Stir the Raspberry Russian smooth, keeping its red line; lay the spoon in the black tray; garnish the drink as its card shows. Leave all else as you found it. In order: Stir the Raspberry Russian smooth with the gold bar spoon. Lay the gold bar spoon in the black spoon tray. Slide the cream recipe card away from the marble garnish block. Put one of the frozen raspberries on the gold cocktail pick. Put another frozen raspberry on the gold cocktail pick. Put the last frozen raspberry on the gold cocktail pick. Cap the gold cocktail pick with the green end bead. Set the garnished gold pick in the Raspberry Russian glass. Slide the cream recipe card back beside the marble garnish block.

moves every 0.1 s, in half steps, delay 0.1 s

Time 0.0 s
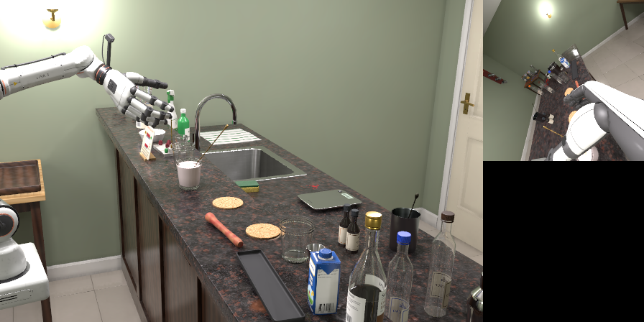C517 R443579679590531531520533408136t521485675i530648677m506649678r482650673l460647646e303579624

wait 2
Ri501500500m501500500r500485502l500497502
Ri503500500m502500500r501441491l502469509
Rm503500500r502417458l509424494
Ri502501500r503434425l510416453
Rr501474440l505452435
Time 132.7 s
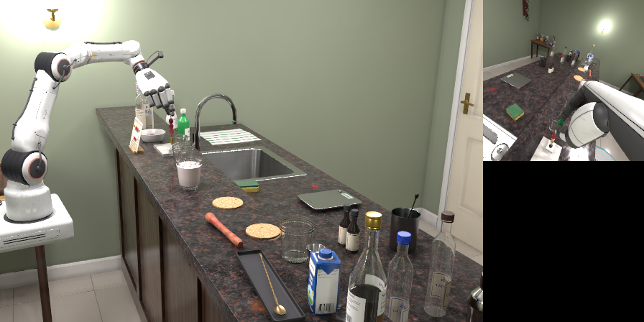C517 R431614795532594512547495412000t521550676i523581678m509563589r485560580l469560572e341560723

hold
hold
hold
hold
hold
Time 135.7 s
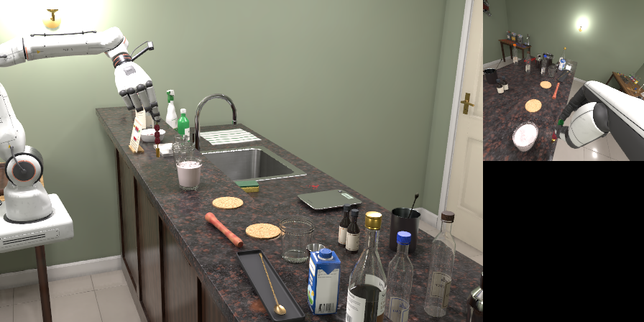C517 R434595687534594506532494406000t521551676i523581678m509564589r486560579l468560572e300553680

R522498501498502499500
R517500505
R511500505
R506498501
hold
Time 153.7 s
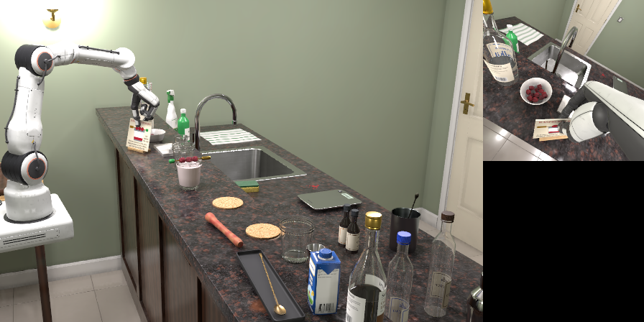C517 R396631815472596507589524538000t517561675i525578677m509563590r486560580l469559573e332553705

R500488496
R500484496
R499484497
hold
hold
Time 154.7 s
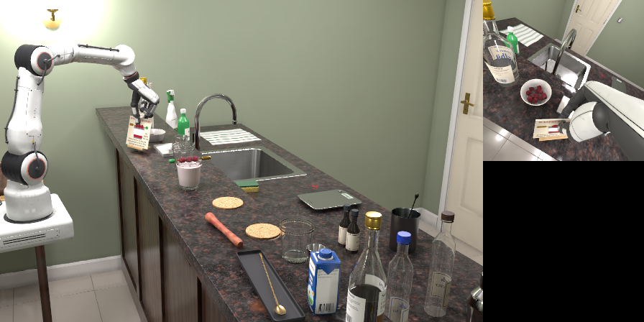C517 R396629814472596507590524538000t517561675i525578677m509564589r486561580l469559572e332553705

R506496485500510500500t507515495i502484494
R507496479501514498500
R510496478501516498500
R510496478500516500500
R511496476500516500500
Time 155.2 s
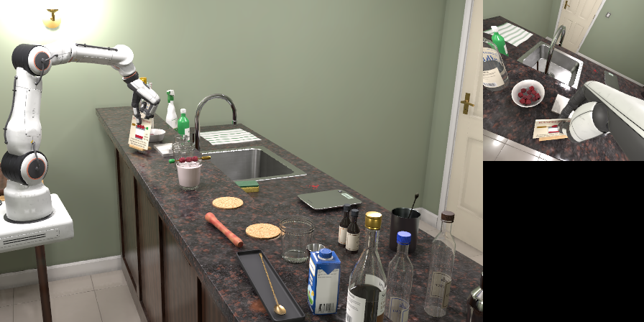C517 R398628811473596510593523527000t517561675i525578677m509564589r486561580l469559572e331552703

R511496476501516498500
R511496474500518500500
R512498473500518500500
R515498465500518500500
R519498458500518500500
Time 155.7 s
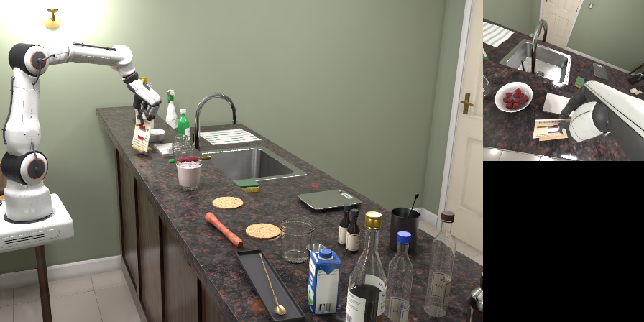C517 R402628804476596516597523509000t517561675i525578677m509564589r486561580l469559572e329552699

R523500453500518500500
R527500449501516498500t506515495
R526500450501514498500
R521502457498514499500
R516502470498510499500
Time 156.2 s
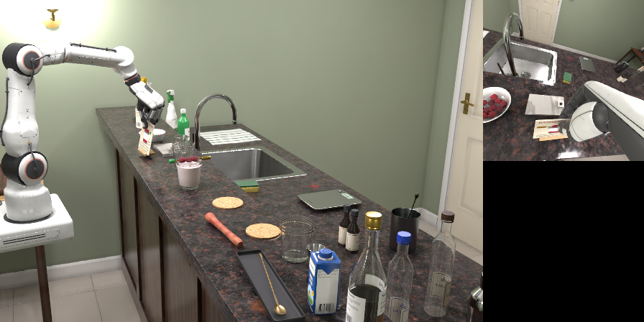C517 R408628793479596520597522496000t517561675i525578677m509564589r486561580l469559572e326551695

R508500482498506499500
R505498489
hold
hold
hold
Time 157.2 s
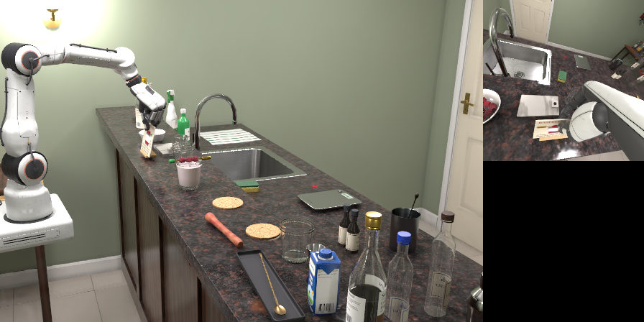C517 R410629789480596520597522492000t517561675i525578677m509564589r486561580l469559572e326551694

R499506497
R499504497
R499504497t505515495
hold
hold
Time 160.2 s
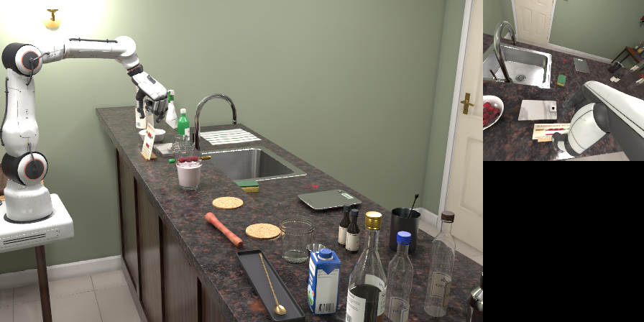C517 R411616788479596520597522496026t521533676i522600678m509562605r486558594l469556584e325551692

R453456453500476500500
R451460452500476500500
R460470463499480502500
R473480473499486502500
R487490485499492502500
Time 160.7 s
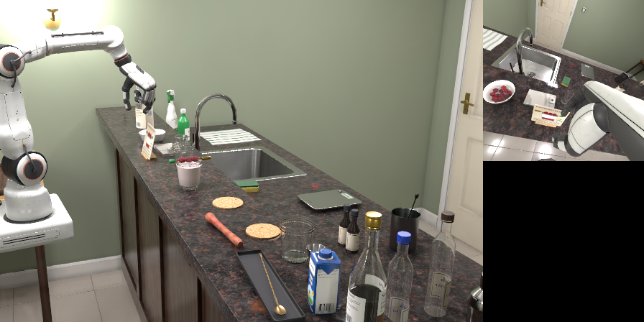C517 R400607778476596516597522514026t521533676i522600678m509562605r486558594l469556584e317551682

hold
hold
hold
hold
hold
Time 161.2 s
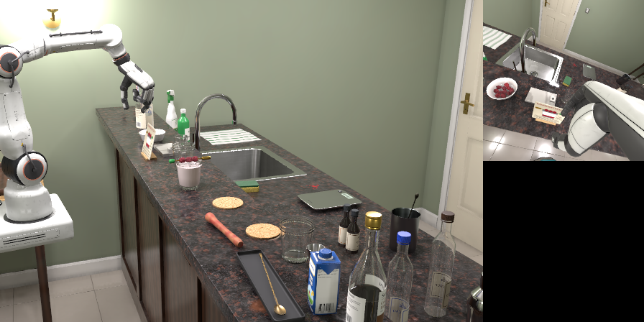C517 R399607777475596515596522516026t521533676i522600678m509562605r486558594l469556584e315551681

hold
hold
hold
hold
hold
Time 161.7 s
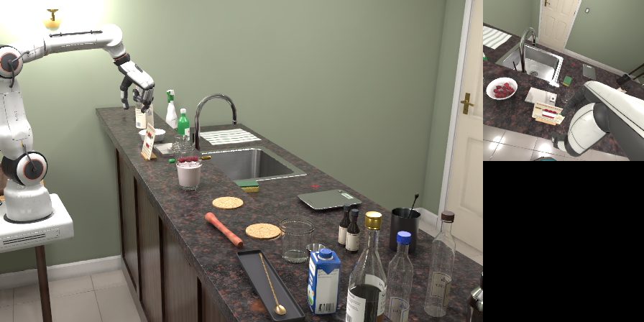C517 R399607777475596515596522516026t521533676i522600678m509562605r486558594l469556584e315551681

hold
hold
hold
hold
hold
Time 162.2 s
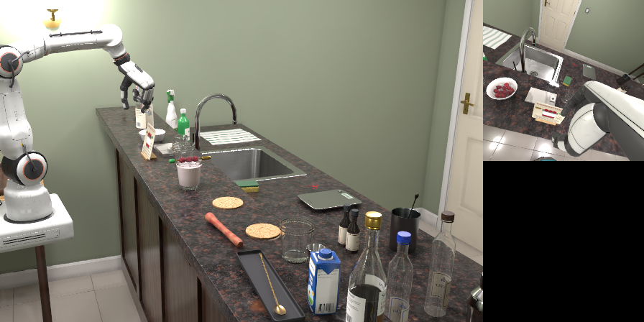C517 R399607777475596515596522516026t521533676i522600678m509562605r486558594l469556584e315551681

hold
hold
hold
hold
hold
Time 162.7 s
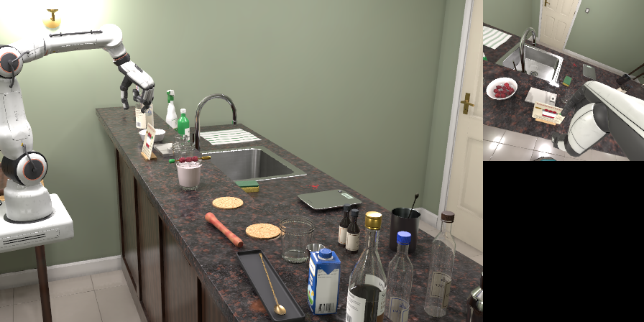C517 R399607777475596515596522516026t521533676i522600678m509562605r486558594l469556584e315551681

done
